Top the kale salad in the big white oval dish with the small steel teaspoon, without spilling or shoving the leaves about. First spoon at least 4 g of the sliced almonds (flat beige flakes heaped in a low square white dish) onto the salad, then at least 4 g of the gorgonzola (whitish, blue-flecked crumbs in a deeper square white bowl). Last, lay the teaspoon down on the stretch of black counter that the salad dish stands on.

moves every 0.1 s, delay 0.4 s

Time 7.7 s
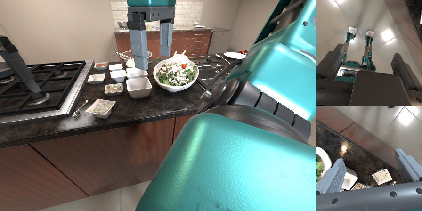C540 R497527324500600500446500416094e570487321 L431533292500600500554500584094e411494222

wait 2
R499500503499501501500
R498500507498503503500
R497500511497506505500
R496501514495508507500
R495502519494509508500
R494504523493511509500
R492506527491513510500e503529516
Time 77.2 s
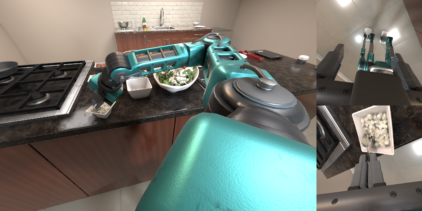C540 R440577343440577521575563480006e544530350 L405530236500600500554500584094e398497166

R505503504509489489500
R504502504510489489500
R503502503510489490500
R503501502511490490500e488493501
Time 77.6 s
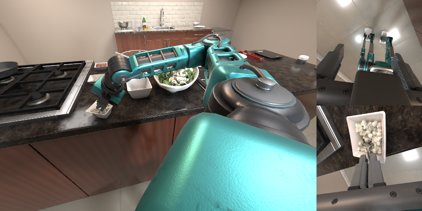C540 R443581345446581521583556497006e544530351 L405530236500600500554500584094e398497166

R503501501511490490500
R502500501511490490500
R502501501512490490500
R502501500513491491500
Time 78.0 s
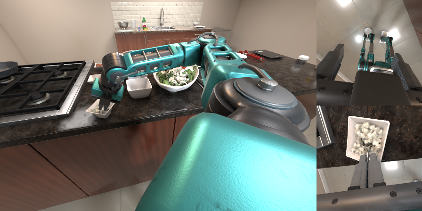C540 R444581346456586526589541519006e539528351 L405530236500600500554500584094e398497166

R502501500513491492500
R502501499514492493500
R502501498515493494500
R502501498516494495500
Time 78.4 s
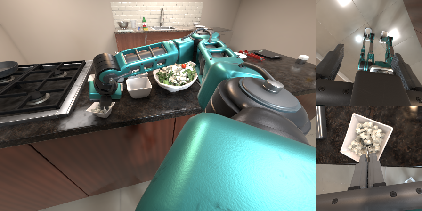C540 R445581346464586536590522538006e534526352 L405530236500600500554500584094e398497166

R502500497516495497500
R501498497516497500500
R501497497515498503500
R500497497514499505500
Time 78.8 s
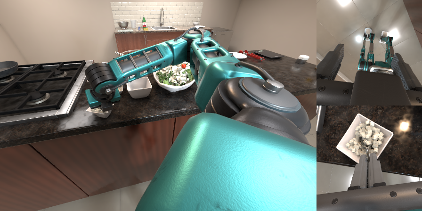C540 R446582346467580550586503551006e528526352 L405530236500600500554500584094e398497166

R500497497513500506500
R499496497512500508500
R499496496511500511500e489504499
R498497496509500511500e486492499
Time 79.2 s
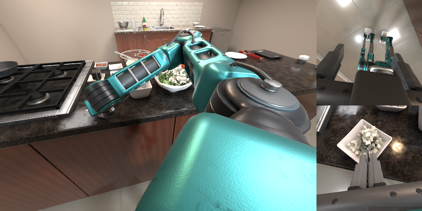C540 R447580344463565566584493554006e522527353 L405530236500600500554500584094e398497166

R496498494506499510500e473471494
R498497497504500508500e470463490
R500497501503501504500
hold
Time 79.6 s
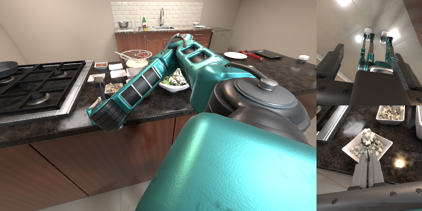C540 R446579343455547576585496553006e517528352 L405530236500600500554500584094e398497166

hold
hold
hold
hold
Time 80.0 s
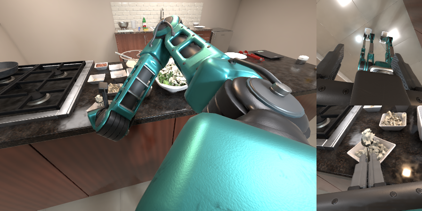C540 R446579342452540578585500552006e509519350 L405530236500600500554500584094e398497166

R504498503500501500500
R509495507500503500500
R514492512500506500500e515494503
R518490516500508500500e519493503
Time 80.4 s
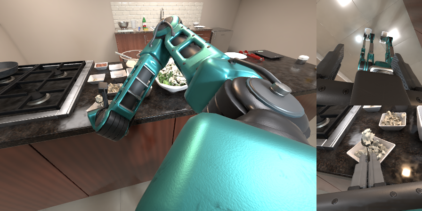C540 R446579342452541578585500552006e509519350 L405530236500600500554500584094e398497166

R523488521500510500500e526495503
R528487525500512500500e532498503
R531486529501513500500
R533485532501514500500e543509501
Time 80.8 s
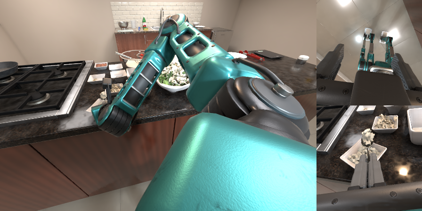C540 R451575347459541581589500545006e516517351 L405530236500600500554500584094e398497166

R534485533500514500500e546515498
R534486533500515501500e542516496
R534487534501515500500e537516494
R534489535501514500500
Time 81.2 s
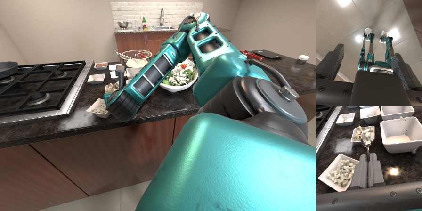C540 R465569359475541588596500528006e533518351 L405530236500600500554500584094e398497166

R533490535501514500500
R533491535501515500500
R533493535501515500500
R533495536500514500500
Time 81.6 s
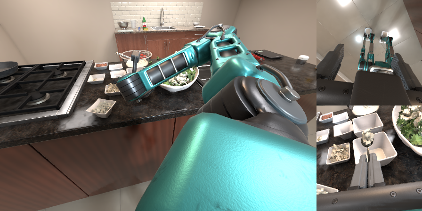C540 R480564374495540591600500506006e551525348 L405530236500600500554500584094e398497166

R533497537500514500500
R533499537501514500500
R533500537501514500500
R533501537500514500500
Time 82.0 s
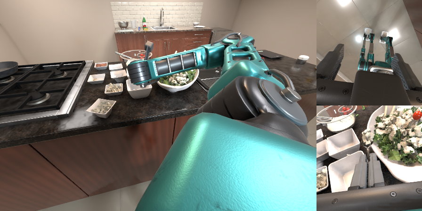C540 R495561389515540590599500484006e560529345 L405530236500600500554500584094e398497166

R531501535500513500500
R528500533500512499500
R523500527495510494500
R516499521488508490500
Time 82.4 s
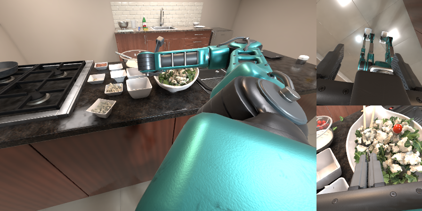C540 R510561406534540585593500463006e563531343 L405530236500600500554500584094e398497166

R508498512482504485500
R501498505479501482500
R499498501477499481500e475485508
R499497501476498481500
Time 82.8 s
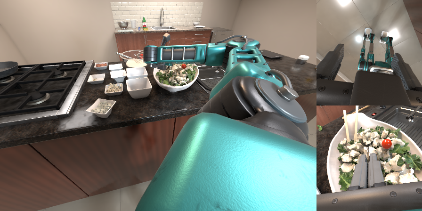C540 R521561418551543575585489449006e559529345 L405530236500600500554500584094e398497166

R499496501477496480500
R499497501477495480500
R499497501477494480500
R499497501477493481500
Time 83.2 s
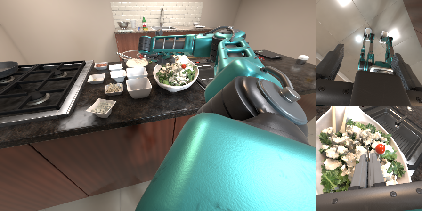C540 R522560419564551558577450460006e549523349 L405530236500600500554500584094e398497166

R500497501478491481500
R500497502478490482500
R500498502481491484500
R500498501485493487500
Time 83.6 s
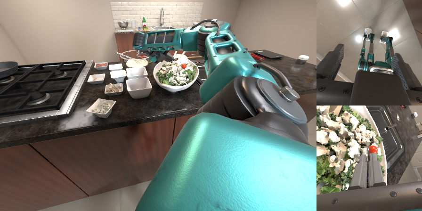C540 R522558420574549546559420490006e539520351 L405530236500600500554500584094e398497166

R500499501491495492500
hold
R500500500
hold
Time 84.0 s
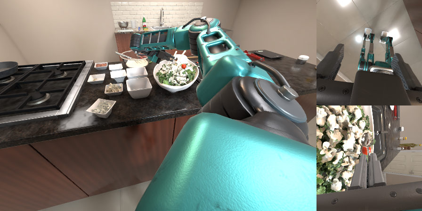C540 R522557420579544542538410522006e534519351 L405530236500600500554500584094e398497166

hold
hold
hold
hold
